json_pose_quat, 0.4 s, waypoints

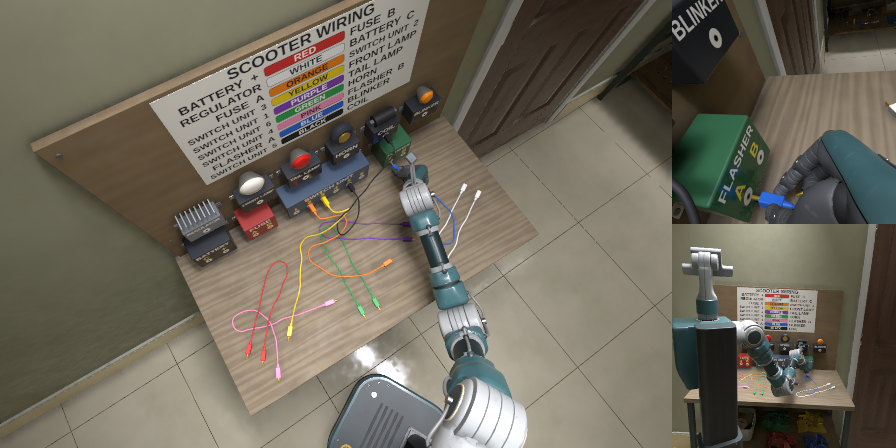R 412 -695 55, 71 -20 -68, -50 -83 -27, 1, tips 16 35 124, 16 56 126, 7 45 63, -10 43 56, -22 42 50. Base. Camera 293 -122 1127, 17 -29 -94, -87 -50 0
{"arm": {"position": [0.412, -0.695, 0.055], "rotation": [0.019, -0.867, 0.295, -0.401], "gripper": 0.001, "thumb": [0.016, 0.035, 0.124], "index": [0.016, 0.056, 0.126], "middle": [0.007, 0.045, 0.063], "ring": [-0.010, 0.043, 0.056], "little": [-0.022, 0.042, 0.050]}, "base": [0.000, 0.000, 0.000]}

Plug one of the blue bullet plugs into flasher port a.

{"arm": {"position": [0.416, -0.699, 0.054], "rotation": [0.018, -0.866, 0.287, -0.410], "gripper": 0.000, "thumb": [0.018, 0.047, 0.120], "index": [0.018, 0.043, 0.121], "ring": [-0.011, 0.043, 0.055]}, "base": [0.000, 0.000, 0.001]}
